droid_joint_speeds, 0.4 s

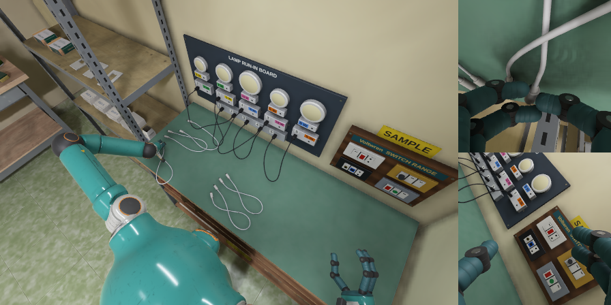R joints 50 130 -87 131 68 66 44, 381 -367 259, 80 60 7, 26 -46 85, 79, tips 0 -48 146, 12 47 147, -12 48 147. L joints 76 111 -98 121 36 -55 51, 380 601 25, 34 53 -78, -94 26 -23, 0, tips 0 10 130, 12 -13 132, -12 0 128. Torso joints 434. Base. Camera 104 -205 1024, 40 39 -83, 61 -79 -7

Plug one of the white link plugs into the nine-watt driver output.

[0.00, 0.00, 0.00, 0.00, 0.00, 0.00, 0.00, 0.37, 0.000, 0.000, 0.000, 0.000, 0.000, 0.000, 0.000, 0.000, 0.000, 0.18, 0.20, 0.31, 0.62, 0.12, -0.63, 0.11, 1.00, 0.000, -0.004, -0.003, 0.000, 0.002, -0.003, 0.000, 0.003, -0.001, 0.000, 0.000, 0.000, 0.000]
